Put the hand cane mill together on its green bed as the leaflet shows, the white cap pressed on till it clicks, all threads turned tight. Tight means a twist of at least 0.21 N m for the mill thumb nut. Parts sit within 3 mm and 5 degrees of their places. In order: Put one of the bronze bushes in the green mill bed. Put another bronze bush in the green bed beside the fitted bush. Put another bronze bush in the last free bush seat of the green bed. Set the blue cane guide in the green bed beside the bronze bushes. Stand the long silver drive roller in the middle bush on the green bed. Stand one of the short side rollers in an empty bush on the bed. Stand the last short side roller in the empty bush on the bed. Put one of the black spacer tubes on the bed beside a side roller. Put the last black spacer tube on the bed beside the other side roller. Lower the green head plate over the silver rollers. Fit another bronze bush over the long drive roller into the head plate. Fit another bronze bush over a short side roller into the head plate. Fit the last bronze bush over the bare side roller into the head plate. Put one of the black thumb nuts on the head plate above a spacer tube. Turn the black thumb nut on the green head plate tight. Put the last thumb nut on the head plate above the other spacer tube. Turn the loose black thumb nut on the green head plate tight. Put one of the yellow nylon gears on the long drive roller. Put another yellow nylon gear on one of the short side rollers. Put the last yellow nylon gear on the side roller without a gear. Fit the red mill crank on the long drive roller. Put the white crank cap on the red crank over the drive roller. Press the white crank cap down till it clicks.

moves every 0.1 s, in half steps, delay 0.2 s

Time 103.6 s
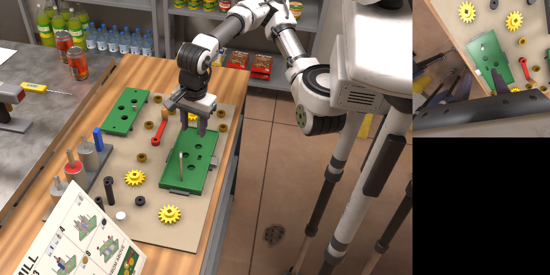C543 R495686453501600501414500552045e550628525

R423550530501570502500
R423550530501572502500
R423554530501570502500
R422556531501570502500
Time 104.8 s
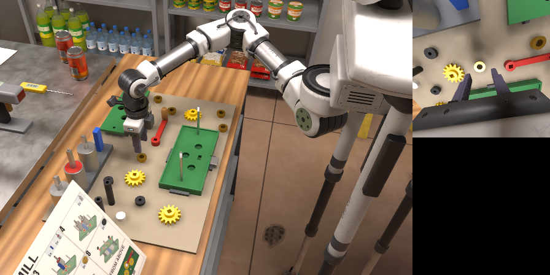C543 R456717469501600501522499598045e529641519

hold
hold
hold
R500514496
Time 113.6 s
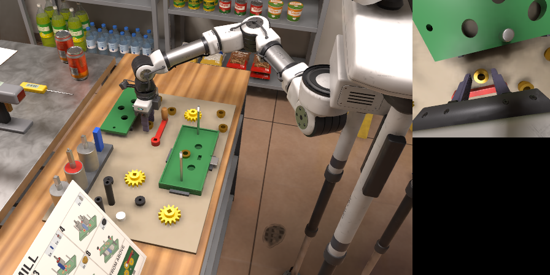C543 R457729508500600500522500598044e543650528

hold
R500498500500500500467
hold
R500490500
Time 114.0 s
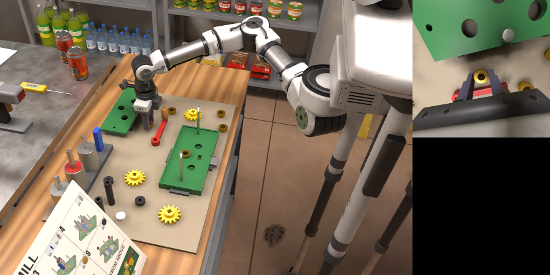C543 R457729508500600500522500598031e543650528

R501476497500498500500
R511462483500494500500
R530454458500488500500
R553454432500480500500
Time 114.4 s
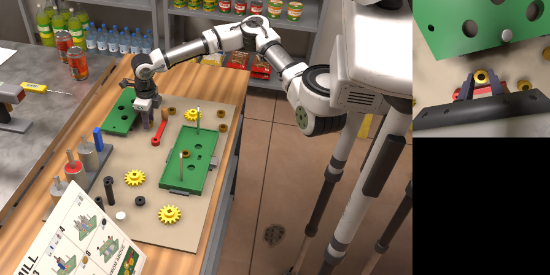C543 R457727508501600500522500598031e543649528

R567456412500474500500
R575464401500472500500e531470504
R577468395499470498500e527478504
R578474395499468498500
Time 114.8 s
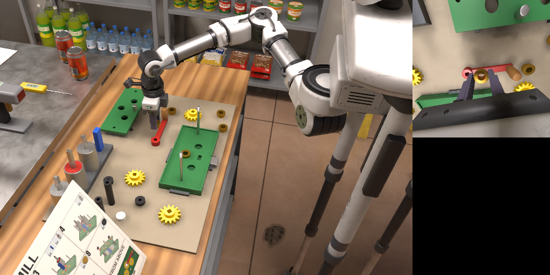C543 R466718496500600501509499600031e549641528

R578480393499468498500
R576490394500470500500
R572502400498472501500
R559518418497476499500
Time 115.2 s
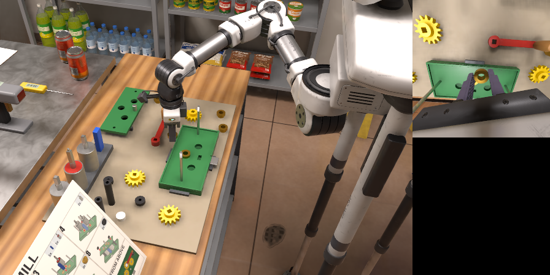C543 R482712475500600501488499599031e553637529

R541536443497484499500
R522542468499492498500
R510538488500496500500
R503524496
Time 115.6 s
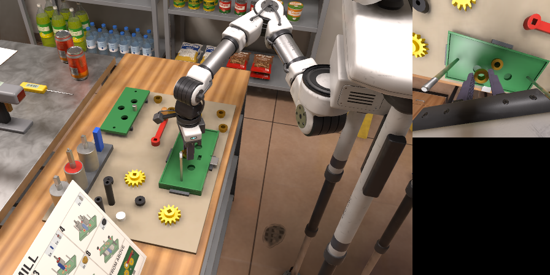C543 R494715459500600501472499596031e549636527

hold
hold
hold
hold
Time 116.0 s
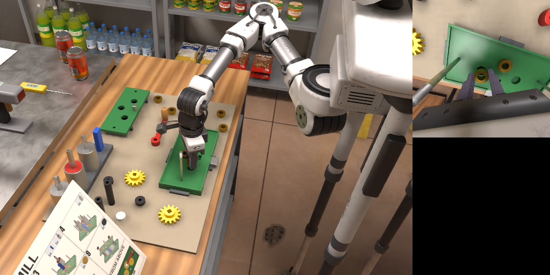C543 R495721457500600501470499595031e547639527

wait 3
R500502500
R500506500
R500508500
R498510501
R500510500
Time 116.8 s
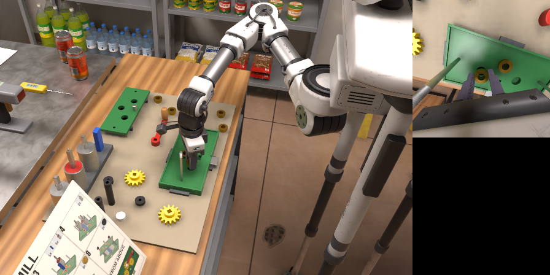C543 R495722457500600501470499595031e547639527

R500510500
R501510502
R501510502
R500510500
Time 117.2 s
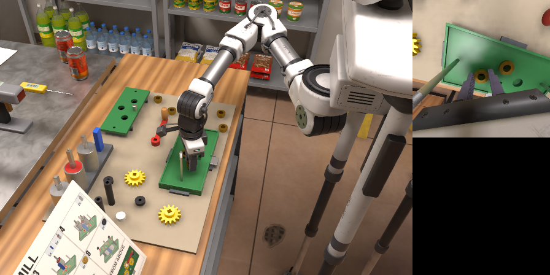C543 R495724457500600500470499595031e547640527

R500510500
R500508500
hold
hold
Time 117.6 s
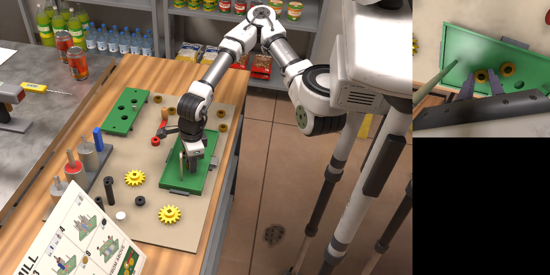C543 R495726457500600501470499595031e546641528

hold
R500500500500500500513
hold
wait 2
R500490500
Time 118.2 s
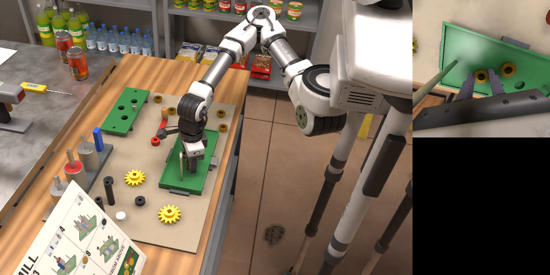C543 R495726457500600501470499595039e546641528

R500472500
R501442506500502500500
R506410515
R511392530500506500500
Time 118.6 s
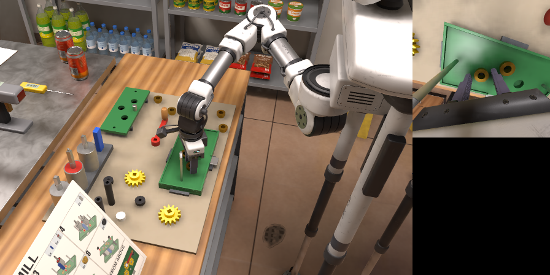C543 R495724457500600500470499595044e547640527

R520390553500512500500
R528406576499518498500e605472511
R537426598499522498500
R541452611499524498500
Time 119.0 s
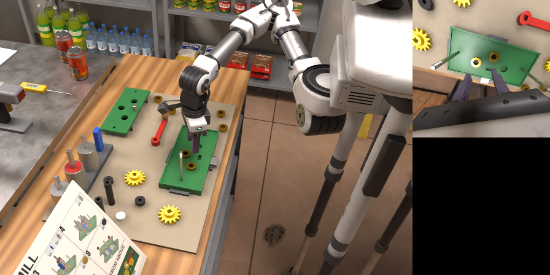C543 R497704463499600501474499597044e559630528

R544474621500526500500
R545498623500528500500
R546514625502528499500
R546530620501526497500
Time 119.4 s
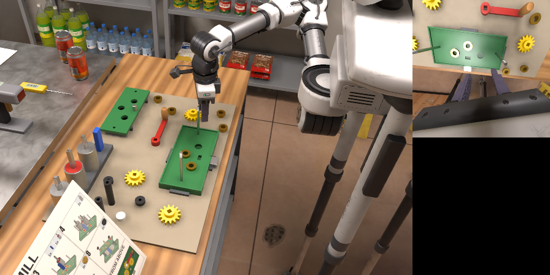C543 R505693484500600500490500600044e583630530

R544544617501524497500
R540558608502524499500
R537568598502522499500
R528574576500516500500
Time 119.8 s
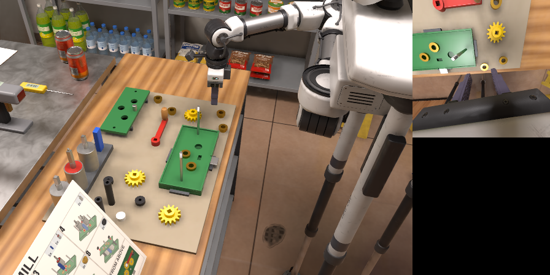C543 R514698509501600500509500600044e602635528

R518574549500510500500
R508562525501506502500
R503542510
R501524502
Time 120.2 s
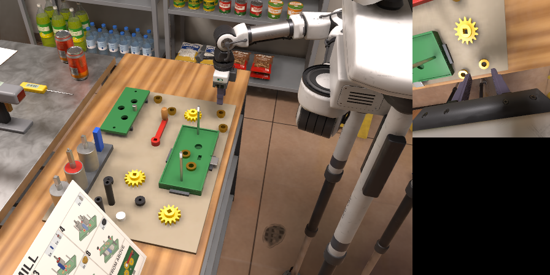C543 R520712524501600499521501598044e609643528

R499510498502500499500
hold
hold
hold
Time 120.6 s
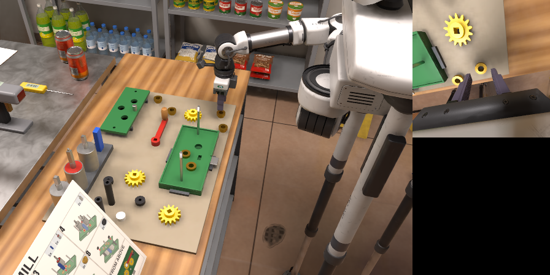C543 R520719526500600500522500598044e610646528

R500516500
R500532500
R500542500
R499540498
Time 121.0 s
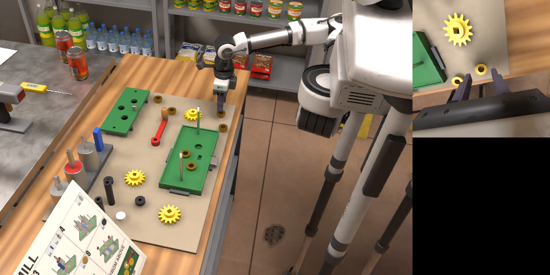C543 R520720526501600500522500598044e609646529

R499532498
R500520500
R500510500
hold
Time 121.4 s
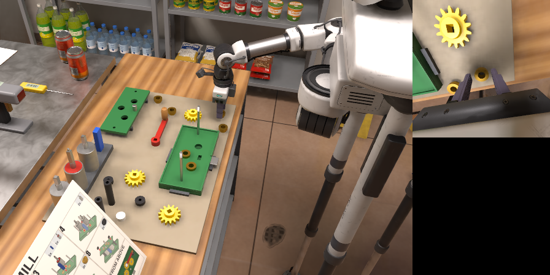C543 R520728525501600500522500598044e608650530

hold
hold
R500500500500500500460
R500500500500500500460
R500500500500500500460
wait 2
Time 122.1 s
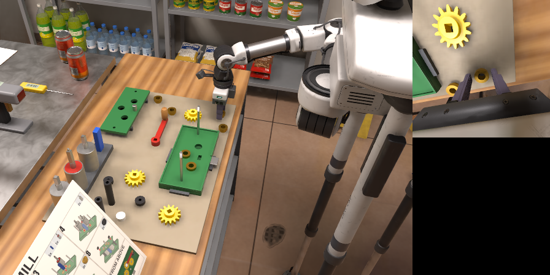C543 R520729525501600500522500598044e608650530

R500500500500500500467
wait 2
R500490500
R500474500e504496498
R496450493500502500500e501484497
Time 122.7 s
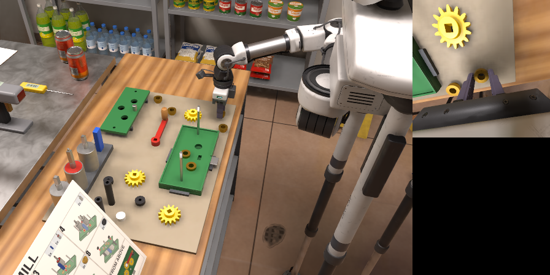C543 R520729525501600500522500598031e608650530

R491426478500508500500e494466496
R482408460500514500500e485450497
R476400445500518500500e476442497
R471404434500522500500
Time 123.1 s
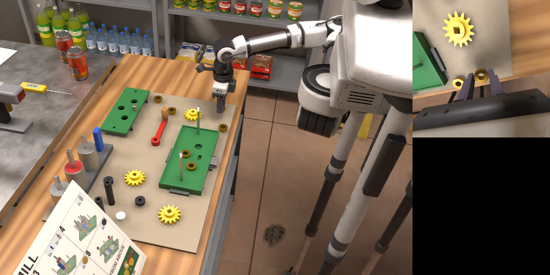C543 R519719524500600500524500597031e608647529

R466410425500524500500
R462420416500528500500
R460430408497530499500e437464503
R459454407497532499500e429486510
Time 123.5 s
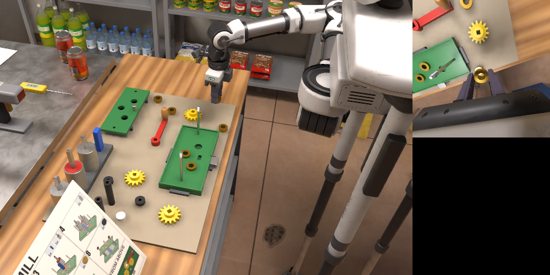C543 R514700511500600501538499592031e602635528

R459484407498532501500e419492508
R463524415500528500500
R469564431500524500500
R477592451500516500500
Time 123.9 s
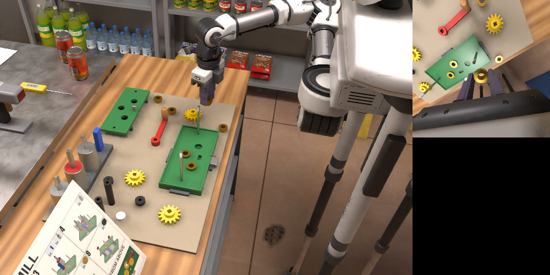C543 R506690492501600501557499582031e588629529

R487604471500510500500
R494596485
R499580494
R499558498
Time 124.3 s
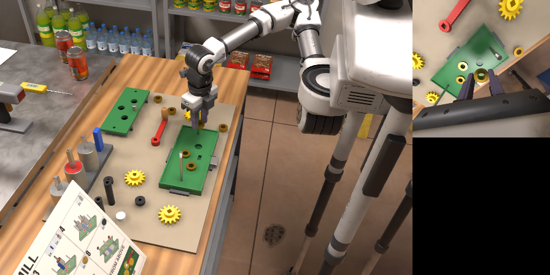C543 R501706481501600501567498574031e574631531

R500538500
R500522500
hold
hold
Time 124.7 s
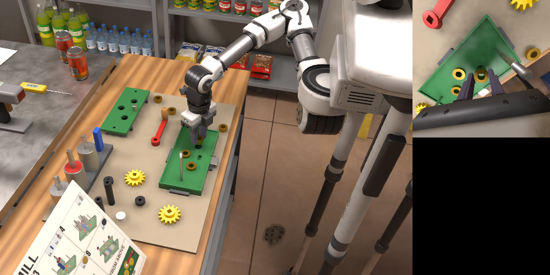C543 R501720480501600501567499574031e570637532

hold
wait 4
R500502500500502500500
R498506501
R498508501498502501500
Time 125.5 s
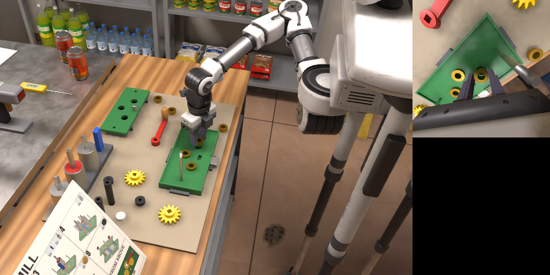C543 R501721480501600501567499574031e570638532

R500510500
R501510502
R500510500
R500510500
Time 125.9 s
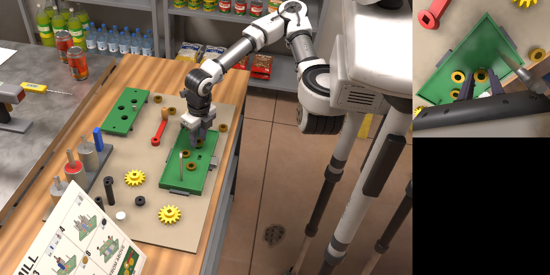C543 R500722481501600500568500573031e570639533

R500510500
R500510500
R500510500
hold
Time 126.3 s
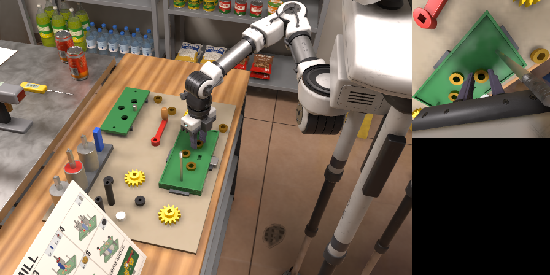C543 R500724481501600500568500573031e570640533

R500504500
hold
hold
R500502500502500499511
hold
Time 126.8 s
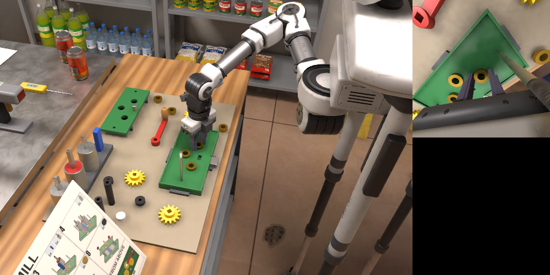C543 R500726481500600500568500573031e569641533

R500502500500500500500
hold
hold
hold
